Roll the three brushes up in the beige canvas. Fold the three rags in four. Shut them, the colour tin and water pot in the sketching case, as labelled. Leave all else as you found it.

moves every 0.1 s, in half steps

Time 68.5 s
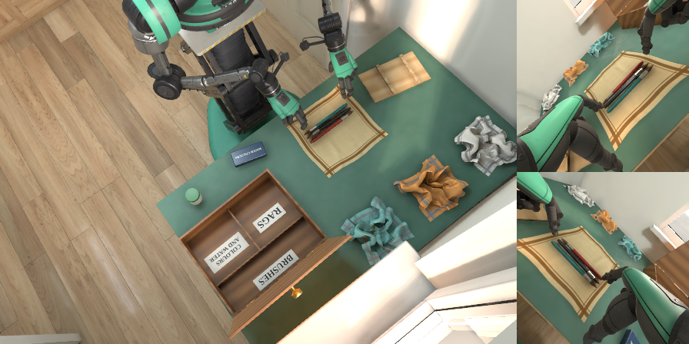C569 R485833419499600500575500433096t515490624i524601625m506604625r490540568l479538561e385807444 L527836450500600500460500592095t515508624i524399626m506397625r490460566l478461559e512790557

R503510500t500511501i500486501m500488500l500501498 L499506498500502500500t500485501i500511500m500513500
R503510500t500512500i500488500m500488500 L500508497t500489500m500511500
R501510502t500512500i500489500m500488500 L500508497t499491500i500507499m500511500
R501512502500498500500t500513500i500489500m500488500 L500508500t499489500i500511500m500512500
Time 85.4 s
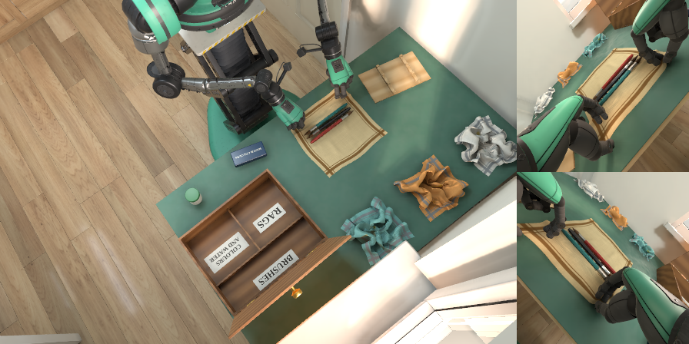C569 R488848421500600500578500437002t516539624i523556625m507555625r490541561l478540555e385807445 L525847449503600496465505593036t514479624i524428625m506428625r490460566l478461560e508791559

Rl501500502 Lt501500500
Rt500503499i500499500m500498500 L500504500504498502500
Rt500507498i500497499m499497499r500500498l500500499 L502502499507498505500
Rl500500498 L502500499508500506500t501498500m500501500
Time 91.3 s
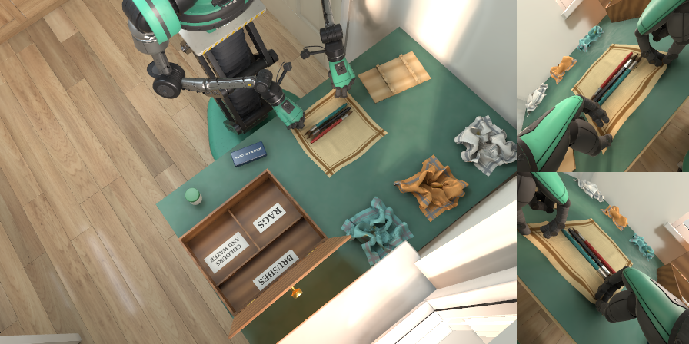C569 R488848421499600500578501437000t515542623i523555624m506554624r490543556l478542551e385807445 L525846449497600504465495593019t515470625i524435625m506436625r490459566l479461560e511792554

L497494503497500497500t500508500i500493500m500492500
L497500505496500498500
L497500505496500498500
L498500504496500498500
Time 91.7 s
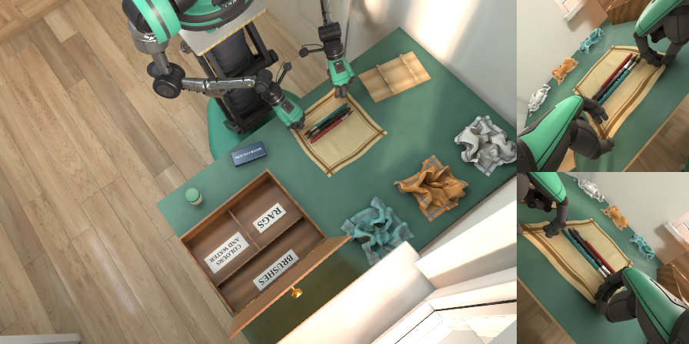C569 R488848421500600500578500437000t515542623i523555624m506554624r490543556l478542551e385807445 L525846449498600502464498593033t515477625i524429625m506429625r490459566l479461560e510791556

L497500503497500497500
L498502501
L498506501
L498508501
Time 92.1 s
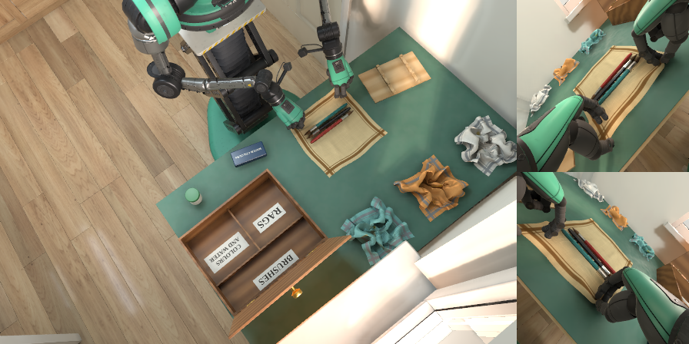C569 R488848421500600500578501437000t515542623i523555624m506554624r490543556l478542551e385807445 L524847450500600501464499593034t515477625i524429625m506428625r490459566l479461560e509791557

L498508501
L500504500
hold
L500502500500500500500
hold
Lt500499500i500501500m500502500
Lt500496499i500500501m500501500r500500499l500500499
Lt500497500i500501500m500502500r500501500
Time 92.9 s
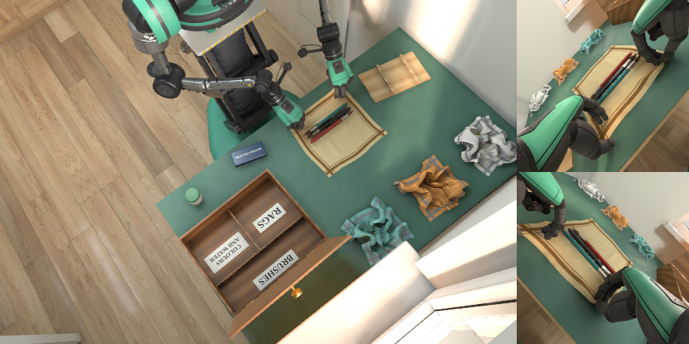C569 R488848421500600500578500437000t515542623i523555624m506554624r490543556l478542551e385807445 L524847450500600500464500593033t515477624i524429625m506429625r490459566l479461560e509791557

Li500499500m500501500
Lt500498500i500500499r500500499l501500499
Lt500499500i500501500r499500500l501500500
Lt500498500m500501500r500499499l500500499
Lr500500498
Li500502500l500499498
Lt500499500m500501500r500500498
Lt500501500i500504500m500502500r500500502l501500502
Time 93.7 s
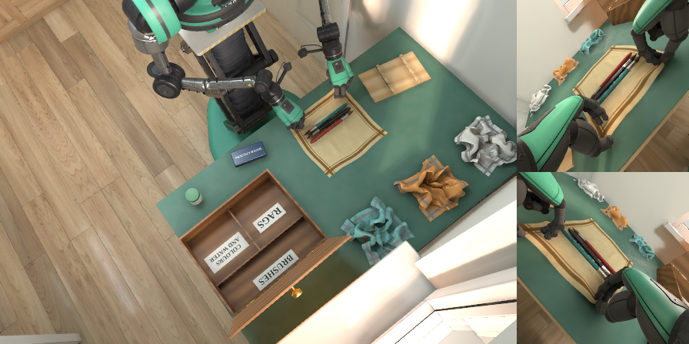C569 R488848421500600500578500437000t515542623i523555624m506554624r490543556l478542551e385807445 L524847450500600500464500593027t515472624i524430625m506431625r490460563l479460557e509791557

Lt500498500i500501500m500501500r500500502l500501502
Lt500499500i500502500m500502500r500500503
Lt500499500i500501500m501500500
Lt500498500i500502500m500501500r500500499l500500499
Lt500499500m500502500r499500500l501500500
Li500501500m500501500r499500500
Lt500498500i500502500m500501500r500500499l501500500
Lt500499500i500506500m500503500r500500501l500500501
hold
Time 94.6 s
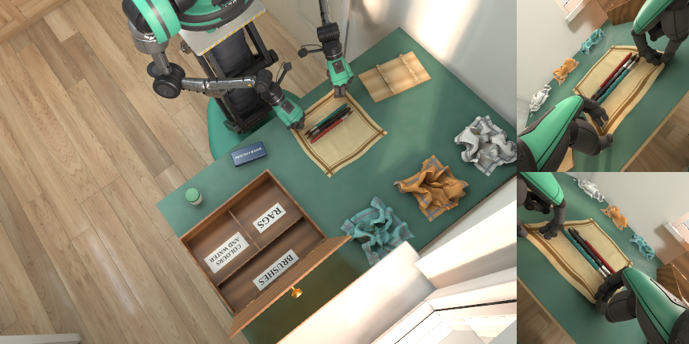C569 R488848421500600500578500437000t515542623i523555624m506554624r490543556l478542551e385807445 L525847450500600500464500593021t516469624i524431626m506436625r490460566l479461559e509791557

Li500504500m500499500r500500501
Lt500497499i499503499m500501500r500500499l500499499
Lt499499500i500503499m500502500r500500499l501500500
Lt500498500i500505499m500502500l500500499
Lt500499500i500505499r500500498l500500499
Li499505499l500499498
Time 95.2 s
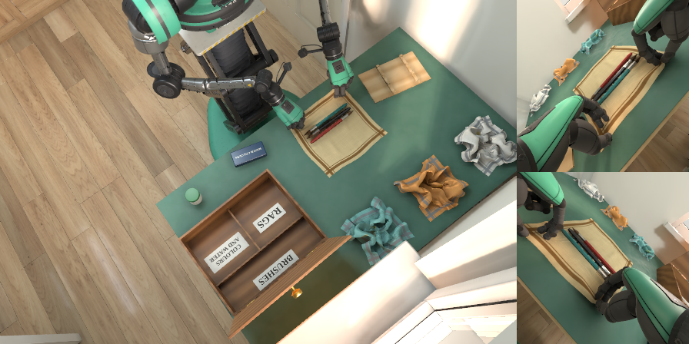C569 R488848421500600500578501437000t515542623i523555624m506554624r490543556l478542551e385807445 L525847450500600500464500593017t515468624i524432626m506438625r490460566l479461559e509791557

Li499505499r500499498
Lt500499500r500499498
Ll501500499
hold
Lm500501500
Lt500498499i500505499
L501502502504500502500t500497499m500502499r500500499l500500499
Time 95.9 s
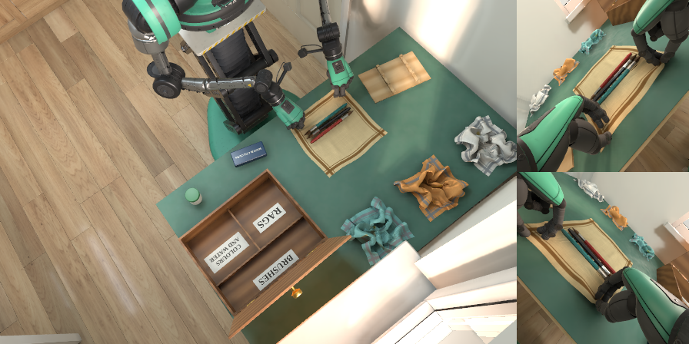C569 R488848421500600500578501437000t515542623i523555624m506554624r490543556l478542551e385807445 L524847450500600500464500593013t515465624i524435625m506438625r490459562l479460557e509791557

Lt500497499r500500498l500500498
L500502500504500502500r500499497
Lm500501500l500499498
Lt499503501i500502500m500500501r500501505l500501505
